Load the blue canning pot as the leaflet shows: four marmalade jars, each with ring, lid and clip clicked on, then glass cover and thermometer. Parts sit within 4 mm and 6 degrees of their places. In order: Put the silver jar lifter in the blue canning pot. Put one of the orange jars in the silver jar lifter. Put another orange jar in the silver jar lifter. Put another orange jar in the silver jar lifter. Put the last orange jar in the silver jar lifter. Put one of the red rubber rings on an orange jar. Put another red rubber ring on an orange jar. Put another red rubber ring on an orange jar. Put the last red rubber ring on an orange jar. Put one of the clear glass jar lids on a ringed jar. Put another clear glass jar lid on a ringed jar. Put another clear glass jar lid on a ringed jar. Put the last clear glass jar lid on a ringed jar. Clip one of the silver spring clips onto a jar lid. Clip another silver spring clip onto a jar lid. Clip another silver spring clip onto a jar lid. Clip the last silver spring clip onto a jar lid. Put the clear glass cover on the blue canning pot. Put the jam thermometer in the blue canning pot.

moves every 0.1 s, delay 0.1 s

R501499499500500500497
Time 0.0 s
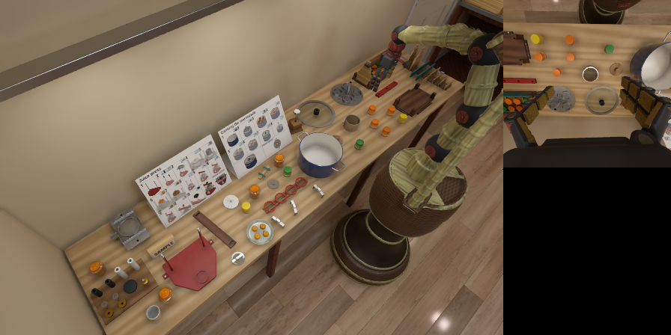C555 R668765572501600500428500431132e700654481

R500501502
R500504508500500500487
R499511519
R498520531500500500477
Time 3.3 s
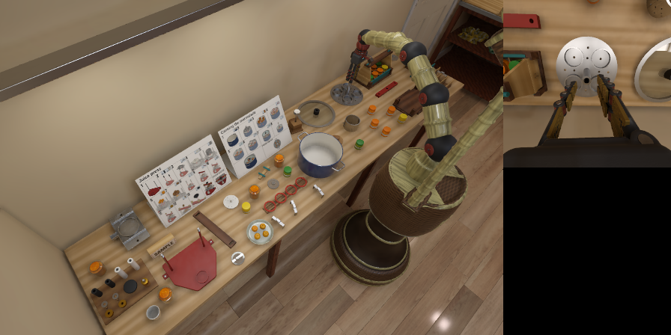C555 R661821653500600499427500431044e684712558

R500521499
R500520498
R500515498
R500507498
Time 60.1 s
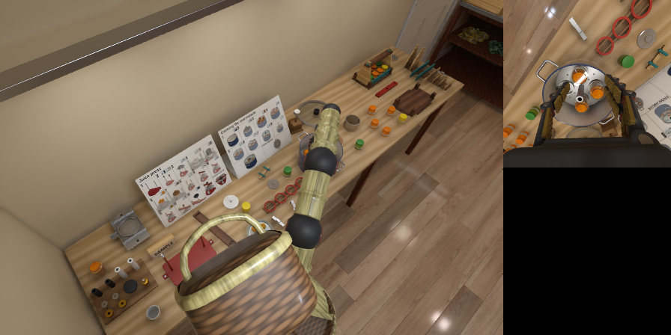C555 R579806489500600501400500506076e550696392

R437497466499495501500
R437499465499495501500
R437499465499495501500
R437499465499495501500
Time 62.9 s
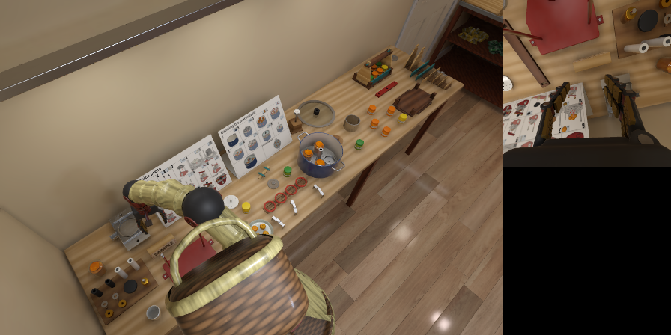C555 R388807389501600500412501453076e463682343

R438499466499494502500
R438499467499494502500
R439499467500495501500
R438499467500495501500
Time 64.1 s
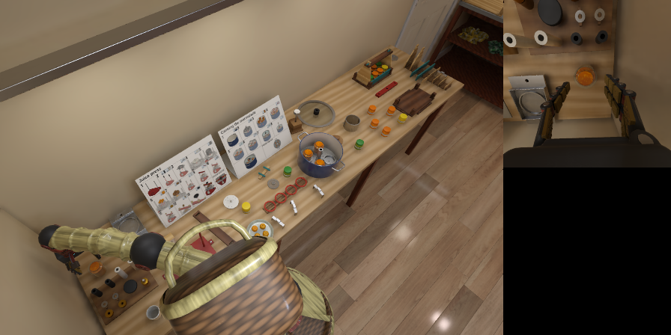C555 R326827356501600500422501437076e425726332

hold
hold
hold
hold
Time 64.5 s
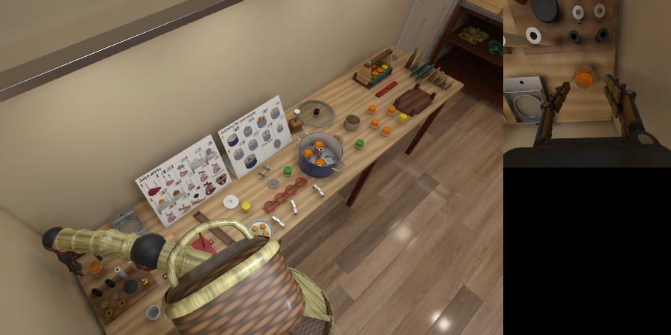C555 R326829356500600500422501437076e424726332

hold
R503498501
R504498502
R504498501
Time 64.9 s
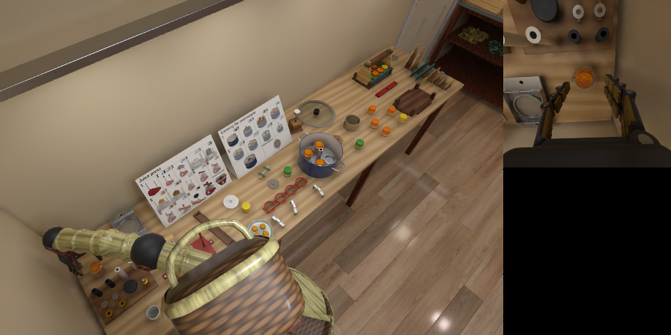C555 R326829356500600500422500437076e425726332

hold
hold
R504502501
R506508502
R506514502
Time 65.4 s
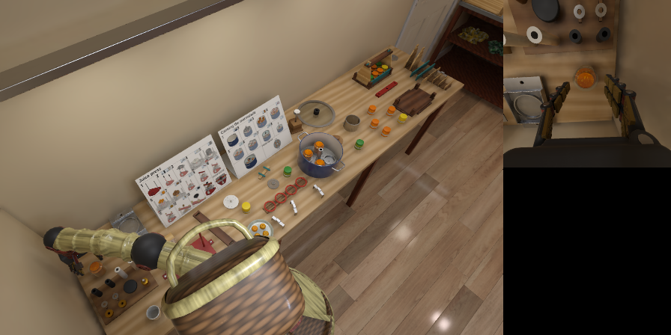C555 R327830357500600500422500437076e425726333

R503517501
R503517500
R502513500
R502504500
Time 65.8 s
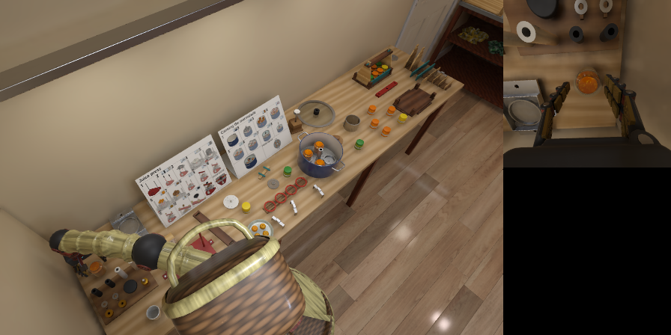C555 R328838357501600500422501437076e424730333

R502499500
hold
R502498500500500501460
R502498500500500500460
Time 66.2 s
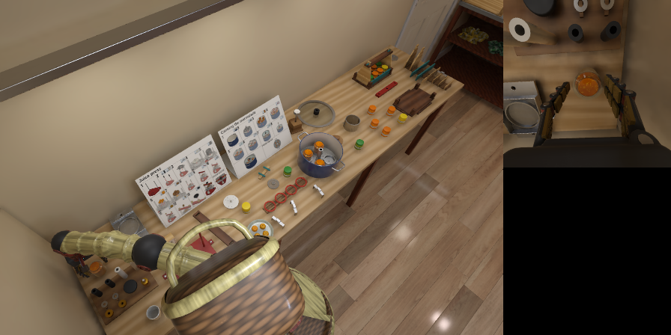C555 R328839357500600500422500437076e424730333

R502498500500500500460
hold
hold
R502497499500500500460
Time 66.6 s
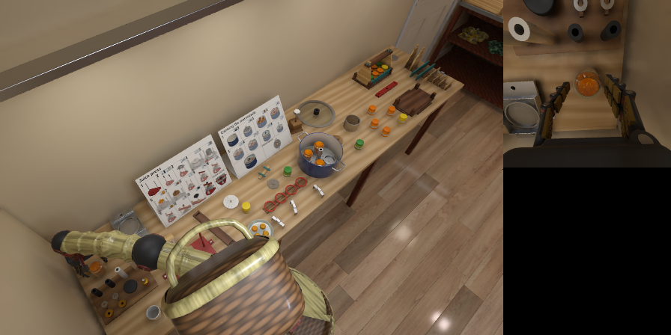C555 R328839357500600500422500437071e424730333

R502497499500500500460
R502498500500500500490
R502498500500500500490
R502498500500500500490
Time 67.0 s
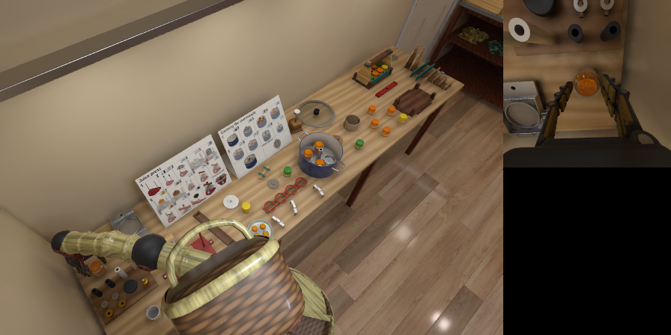C555 R328839357500600500422500437062e424730333

hold
hold
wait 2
R502492500
R502483500
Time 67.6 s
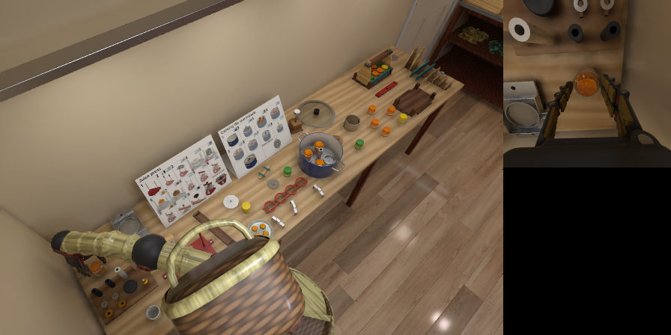C555 R328839357501600500422501437062e424730333

R502468500
R503455499
R504444499
R508440499500499500500
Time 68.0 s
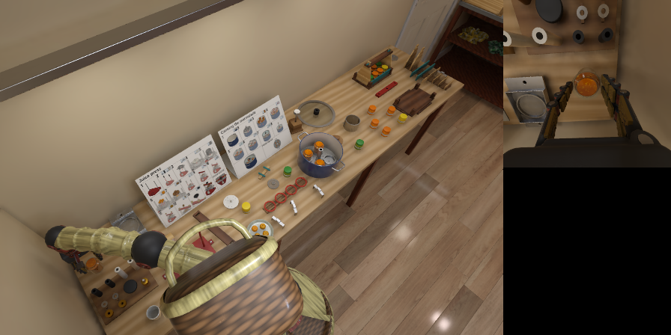C555 R328822357500600500422500437062e427720332

R519442500500494500500
R532449500500490500500
R546463499500487500500
R555478499500486499500
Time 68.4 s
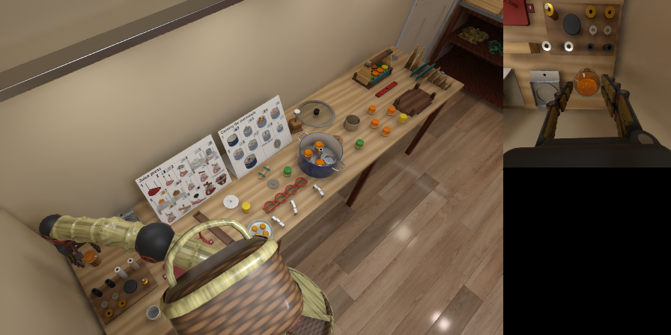C555 R341802357499600501431500427062e440698331

R560490499500487499500
R560496499500488499500
R555500499499489498500
R546503499499490498500
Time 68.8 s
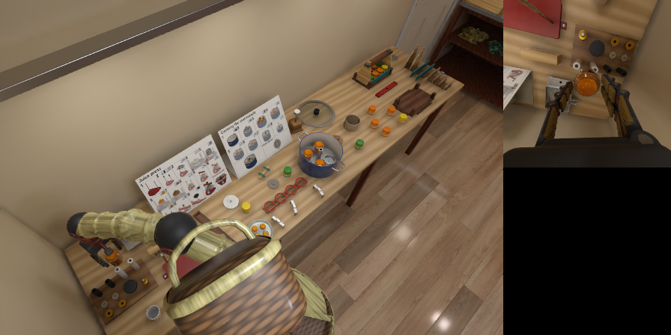C555 R366800356499600500446500416062e457682329

R531507499500492499500
R517509499500495499500
R507504500
hold
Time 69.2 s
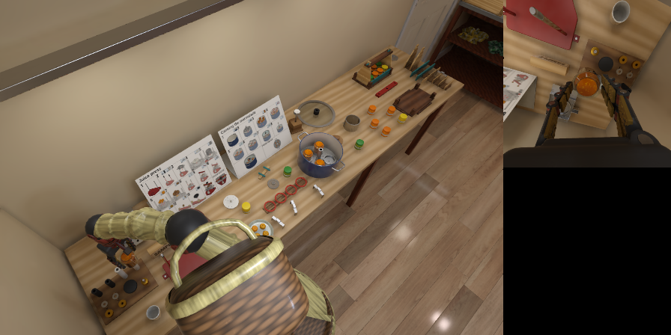C555 R374804356500600500453500412062e461680329

R502497500
hold
hold
R501497500
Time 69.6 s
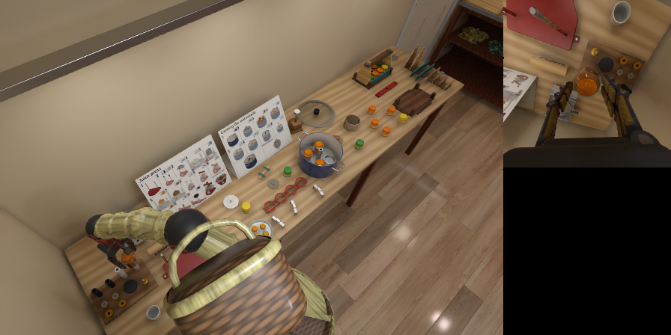C555 R374804356500600500453500412062e461679329

hold
R500498500
R500497500
hold
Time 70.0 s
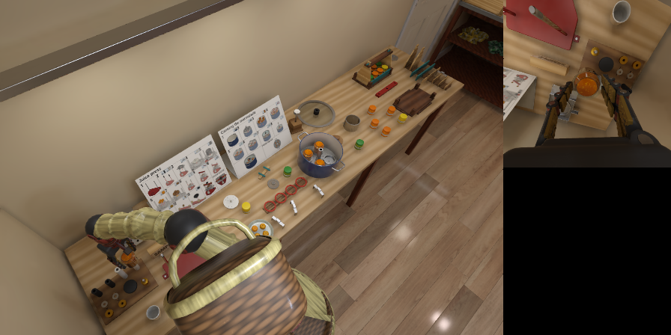C555 R374804356500600500453500412062e460680329

hold
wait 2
B500496500
B499491500
B499487500
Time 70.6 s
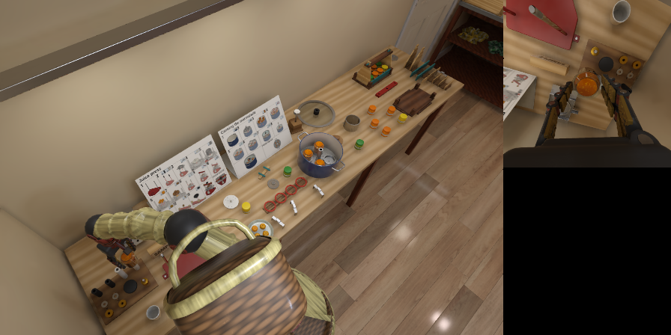C555 R374804356500600500453500412062e462680330

B499482500
B499477500
B498472501
B498468501
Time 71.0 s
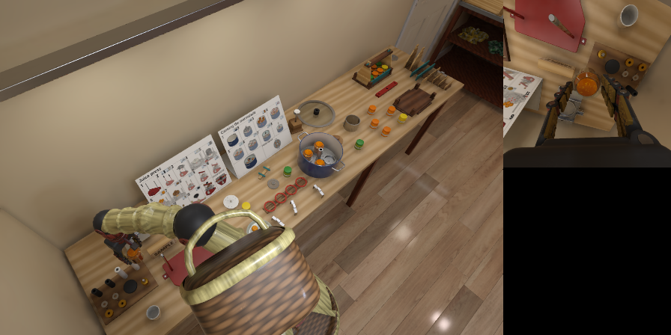C555 R381804362500600500453500412062e470680336

B498463500
B497459500
B497455501
B497451501
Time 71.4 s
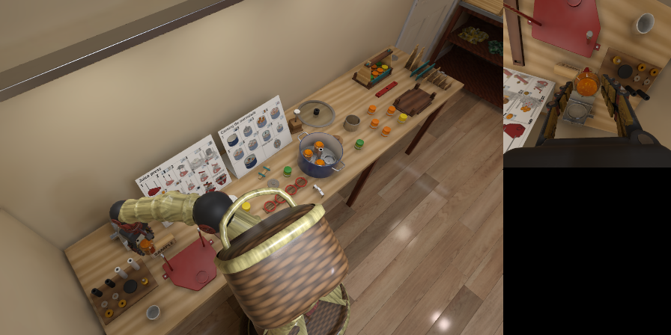C555 R394804372500600500453500412062e483680347

B497447500
B497444500
B497441501
B496438501
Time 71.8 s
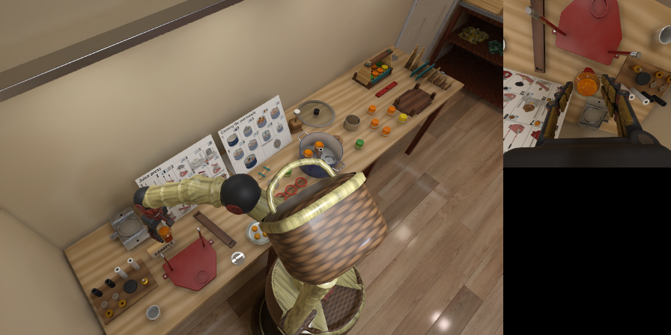C555 R412804387500600500453500412062e501680362

B496436500
B496433500
B495431501
B495429501
